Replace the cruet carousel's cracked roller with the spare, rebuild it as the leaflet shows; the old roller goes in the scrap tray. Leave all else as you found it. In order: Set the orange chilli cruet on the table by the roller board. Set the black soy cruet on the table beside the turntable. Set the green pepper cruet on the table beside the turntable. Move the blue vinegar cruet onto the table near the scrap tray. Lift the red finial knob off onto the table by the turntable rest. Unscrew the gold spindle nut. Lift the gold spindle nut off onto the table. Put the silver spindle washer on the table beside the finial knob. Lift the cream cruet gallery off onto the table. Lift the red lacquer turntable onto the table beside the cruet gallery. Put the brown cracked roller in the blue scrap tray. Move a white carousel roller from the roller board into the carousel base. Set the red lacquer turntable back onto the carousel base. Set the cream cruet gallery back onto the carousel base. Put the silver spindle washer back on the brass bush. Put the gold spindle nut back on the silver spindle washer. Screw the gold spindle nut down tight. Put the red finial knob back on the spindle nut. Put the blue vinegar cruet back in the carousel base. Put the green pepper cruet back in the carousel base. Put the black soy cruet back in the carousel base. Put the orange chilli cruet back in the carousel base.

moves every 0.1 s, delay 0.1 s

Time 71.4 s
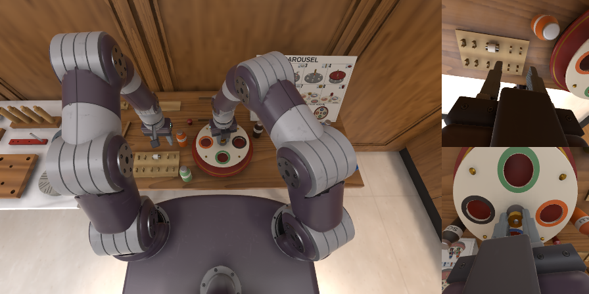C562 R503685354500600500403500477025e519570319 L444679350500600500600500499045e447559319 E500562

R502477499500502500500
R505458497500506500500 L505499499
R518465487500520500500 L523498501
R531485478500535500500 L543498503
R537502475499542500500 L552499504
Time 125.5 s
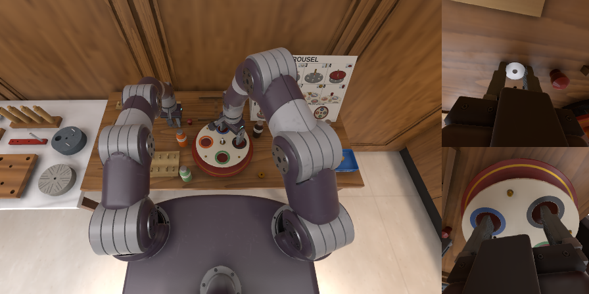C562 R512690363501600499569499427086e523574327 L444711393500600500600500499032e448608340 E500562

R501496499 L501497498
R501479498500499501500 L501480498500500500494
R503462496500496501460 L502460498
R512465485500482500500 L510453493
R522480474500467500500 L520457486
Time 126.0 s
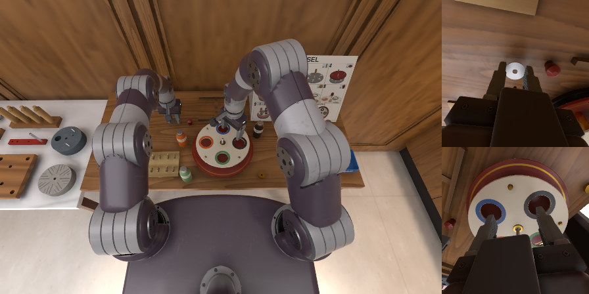C562 R514678360500600500577500437045e526564321 L446698391500600501600500499032e449595338 E500562

R527496469500460500500 L529467480
R529507467500458500500 L536477476
R529513467500457499500 L539484475
R528515467500457499500 L541487473
R528515467500457499500 L541487473
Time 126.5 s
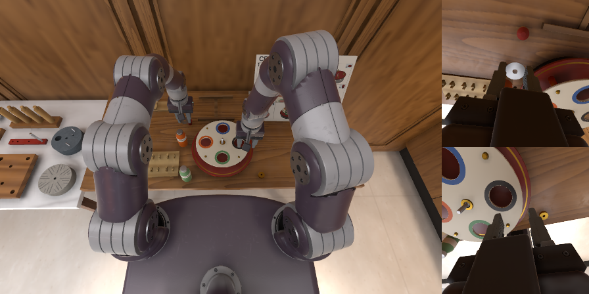C562 R529682342499600500599501511046e534559318 L464686379500600501600500499032e460578331 E500562

R528516467500457499500 L540487473
R528520467500458499500 L541488472
R526526469500461499500e515520514 L541489473
R519535476499470500500e513531521 L541489472
R512538485500481500500e509537521 L540490473
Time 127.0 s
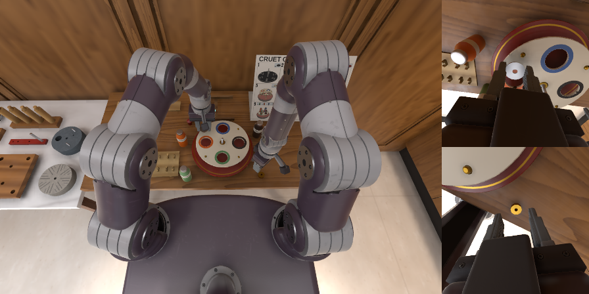C562 R542698326499600499564501577046e542569324 L488680364500600501600500499032e472569323 E500562

R506525492500490499500 L540492473
R501507497 L537495475
L522497483
hold
hold
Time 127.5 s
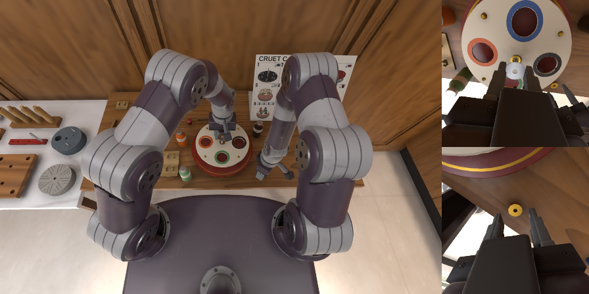C562 R543702325500600499560501580046e542575328 L501678356500600500600500499032e480566317 E500562

R499500500 L500500500
hold
hold
hold
R499499498 L499499498
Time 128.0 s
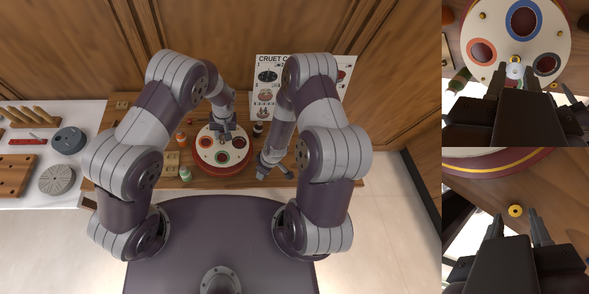C562 R543702324500600499560501580046e542575327 L501678355500600500600500499032e480567316 E500562

hold
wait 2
L500500500
L499502501
L499503501500500501500
L499504500
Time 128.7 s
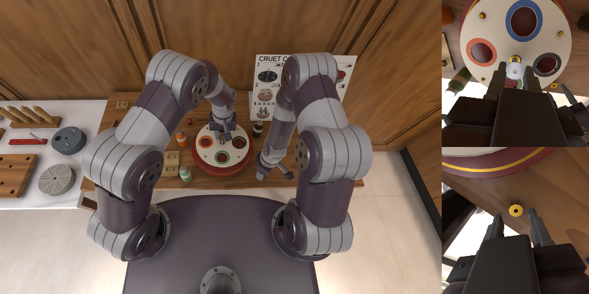C562 R543702324500600499560501580046e542575327 L501679356500600500600500499032e481568317 E500562

L500503499
L499503498
L499503499
L499503499
L500502499
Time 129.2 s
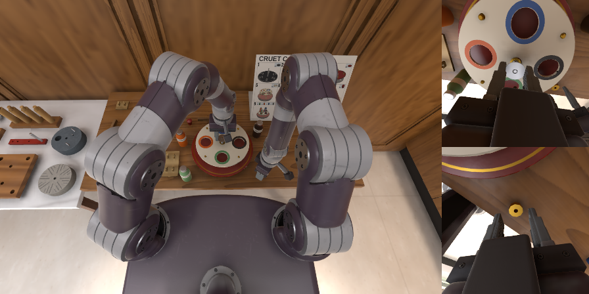C562 R543702324500600499560501580046e542575327 L501681356499600500600501499032e481569318 E500562

L500501499
hold
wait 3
L499499499
L498499500
hold
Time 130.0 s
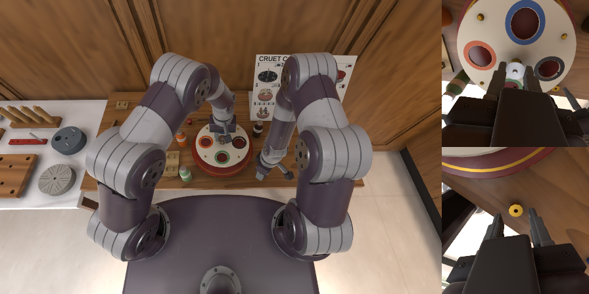C562 R543702324500600499560501580046e542575327 L501682356500600500600500499032e481569318 E500562

hold
R499513500501500500500 L499509499
R499525501 L499517499
R499521501 L499515500
R499509500 L499508500
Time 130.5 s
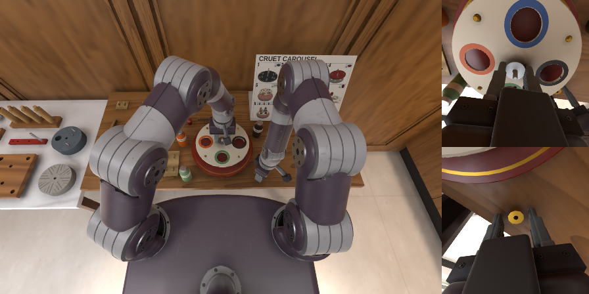C562 R543710325500600500560500580046e542583330 L501687356499600499600501499032e482573320 E500562

R499502499 L499503499501500499500
R499500498501500500474 L499500499501500499514
L499499499500500500511
R500499499
hold
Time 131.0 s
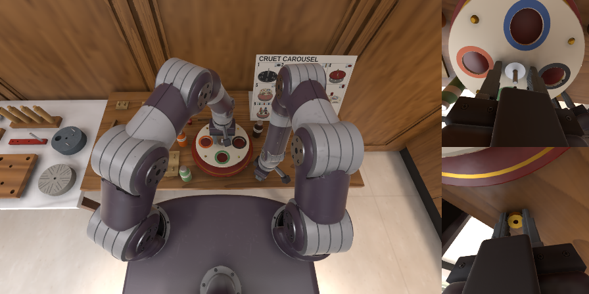C562 R543710325500600501560500580025e542584331 L501688356500600500600500499043e482574320 E500562

R500495499 L500496499
R499476499500500500493 L500477498
R498456501500498500504 L498457500
R490450505500487499500 L491455507
R480455511499474499500 L482467515500500500505
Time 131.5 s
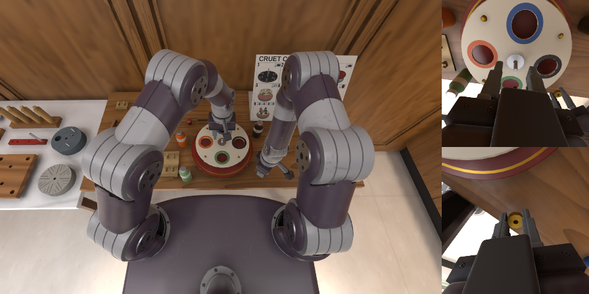C562 R540693327500600501548499587025e540568324 L498672359500600501600500499043e478564316 E500562

R472466519499463500500e482472478 L473490525e491494502
R468477524499457500500e482485482 L468512531499499500496e492504510
R466483525500454499500 L467523533
R466486523500453500500 L467526532
R466488522500453500500 L466527530
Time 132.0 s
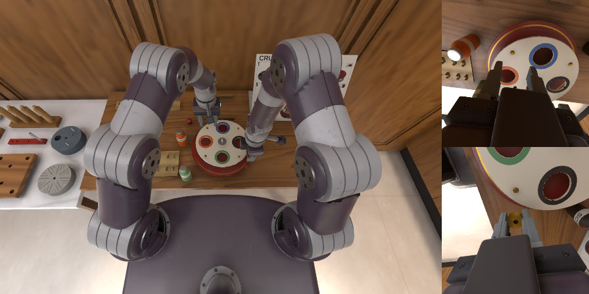C562 R524681339501600500468500595025e531559315 L481680375500600499600500500045e470571326 E500562

R466488522500454500500 L467526530
R466488522501453501500 L467527531
R466490522501454501500 L468527531
R467493522500454500500 L469530529
R470496521500458500500 L473529526
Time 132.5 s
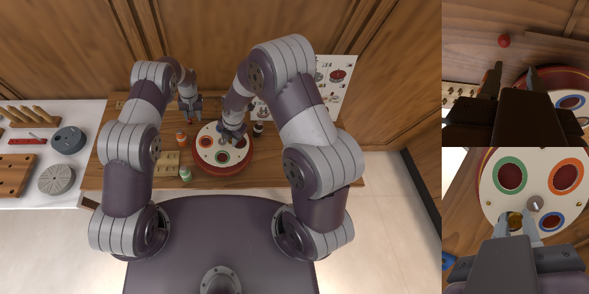C562 R507677351501600500409501542025e521561316 L465694390500600499600500500045e460592338 E500562

R481498512501474501500 L484519515
L495506504
hold
R502498498500500500500
R501499500
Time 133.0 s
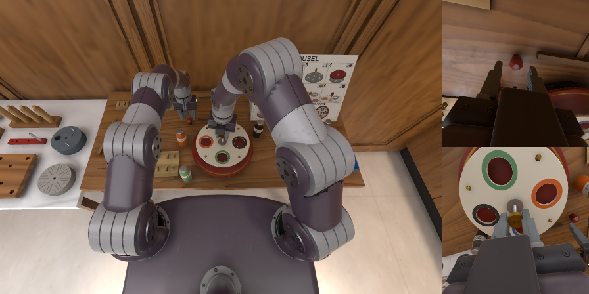C562 R502676354500600500402500520025e519562317 L461698394500600500600500500045e458598340 E500562

hold
hold
L500499499
hold
R501499498
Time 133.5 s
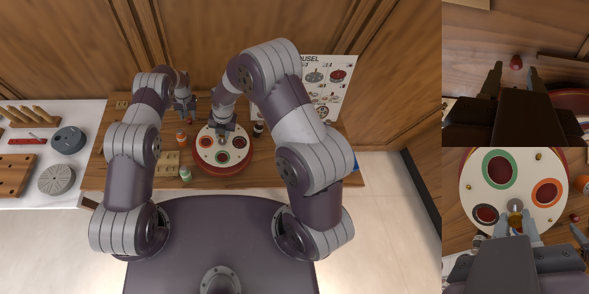C562 R503677354500600500402500520025e519562317 L461699394500600500600500500045e458598340 E500562

R501499499
hold
hold
hold
R501500499
R501502499
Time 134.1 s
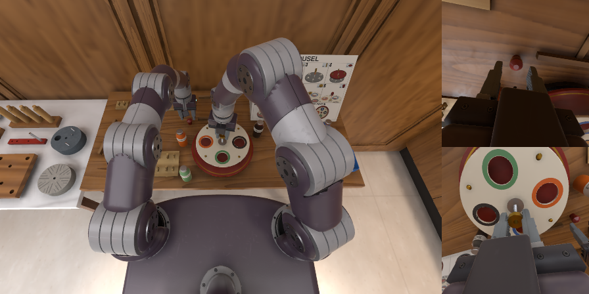C562 R503677354500600500402500520025e520563317 L461699394500600500600500500045e458598340 E500562

R500504499
R500504499
R500503499
R501503499
R501504498
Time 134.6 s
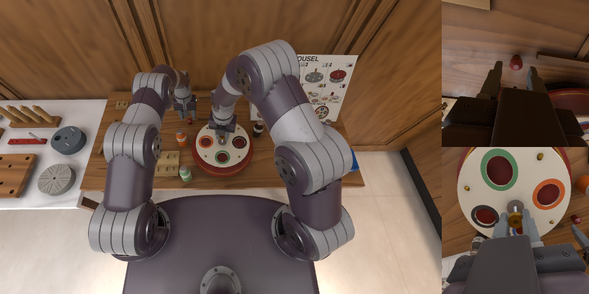C562 R503679354500600500402500520025e519564318 L461699394500600500600500500045e458598340 E500562

R501504499
R500504499
R500499499
hold
hold
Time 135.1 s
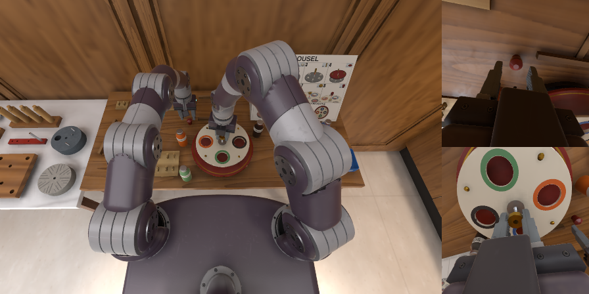C562 R503679354500600500402500520025e519564318 L461699394500600500600500500045e458598340 E500562

hold
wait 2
R501499499
R501498499
R501496499
R500496499
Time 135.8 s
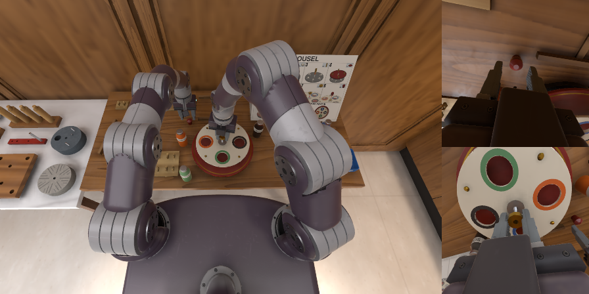C562 R503679354500600500402500520025e519564318 L461699394500600500600500500045e458598340 E500562

R499498499
R499501499
R500504499
R500504499
R500499499
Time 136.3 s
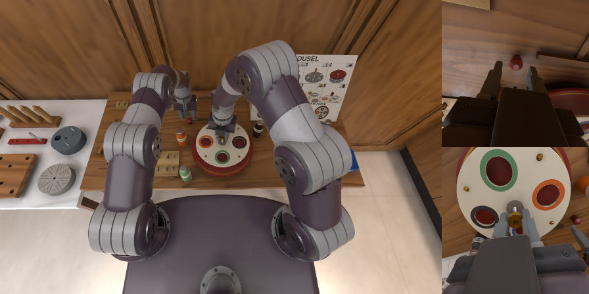C562 R503679354500600500402500520025e519564318 L461699394500600500600500500045e458598340 E500562

hold
hold
R501499499
hold
hold
hold
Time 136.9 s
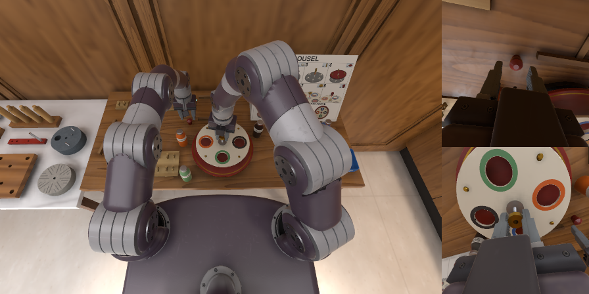C562 R503679354500600500402500520025e519564318 L461699394500600500600500500045e458598340 E500562

R500498499
R500496499
hold
R500498499
R499500499
R499502499
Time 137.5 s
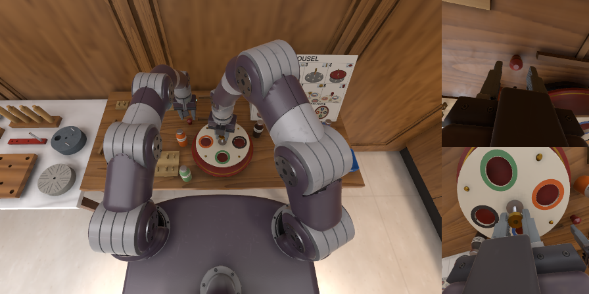C562 R502679354500600500402500520025e519564318 L461699394500600500600500500045e458598340 E500562

R500504499
R501504499
R501504499
hold
R501499499
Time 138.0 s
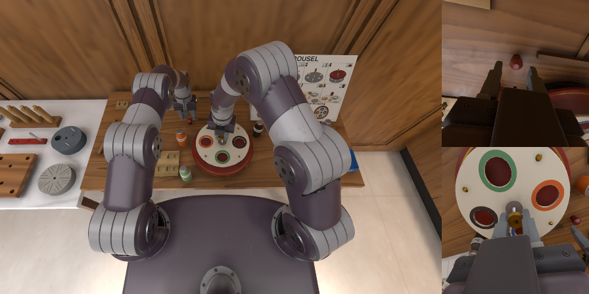C562 R502679355500600501402500520025e518565319 L461699395500600500600500500045e458599340 E500562

hold
hold
hold
hold
hold
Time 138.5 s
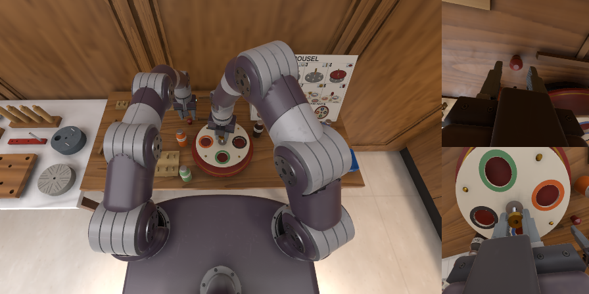C562 R502679354500600500402500520025e519564318 L461699394500600500600500500045e458598340 E500562

hold
R500497499
R501496499
R503497499
R503500499
R501502499
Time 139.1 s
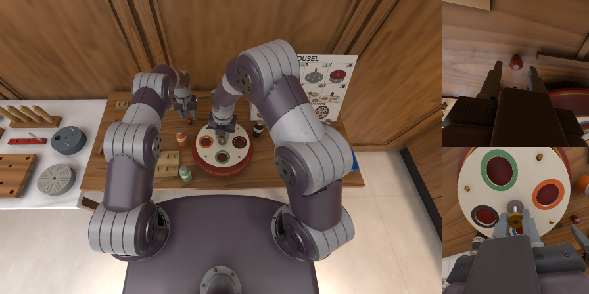C562 R503679354500600500402500520025e519564318 L461699394500600500600500500045e458598340 E500562

R501504499
R501504499
R501504499
hold
hold
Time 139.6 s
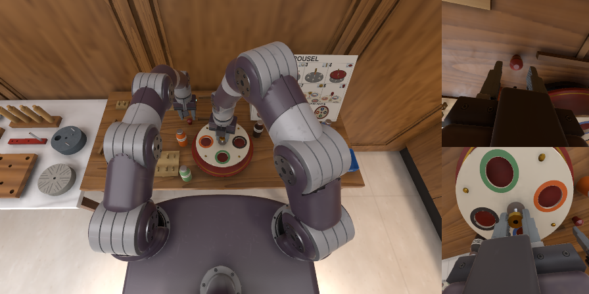C562 R503681354500600500402500520025e519565319 L461699394500600500600500500045e458598340 E500562

hold
R500505500
R500511500
R501510500
R501506500500504500500
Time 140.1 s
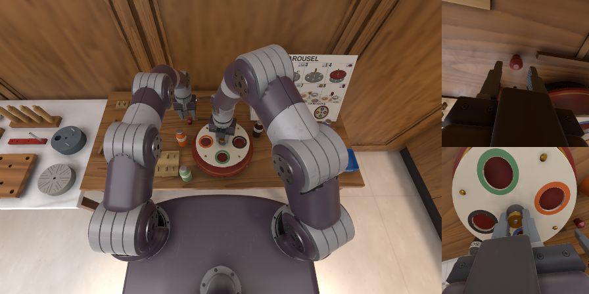C562 R503684354500600500402500520025e518568321 L461699394500600500600500500045e458598340 E500562

R501502500500523500500
R501500500501544500500
R501499501501553500500
R501499501501554500500
R501499500500555500500
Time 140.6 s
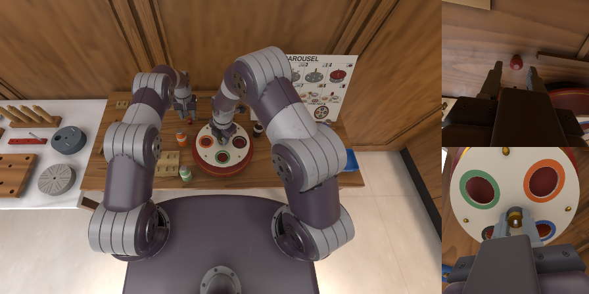C562 R503685354500600500452500588025e518569321 L461699395500600500600500500045e458598340 E500562

R501499500500555501500
R501499500501554501500
R501499500500555500500
R501499500500554500500
R501499500500554501500
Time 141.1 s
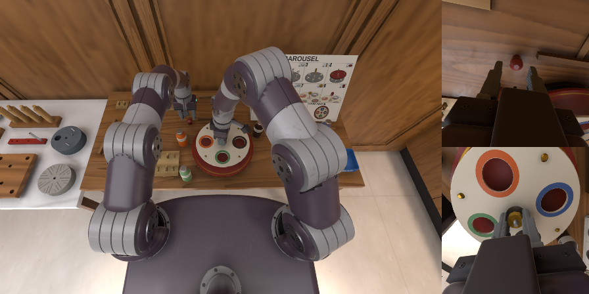C562 R503685354500600500542500591025e518569321 L461699394500600500600500500045e458598340 E500562

R501499500500555501500
R501499500500555500500
R501499500500554501500
R501499500500554501500
R501499500500554501500
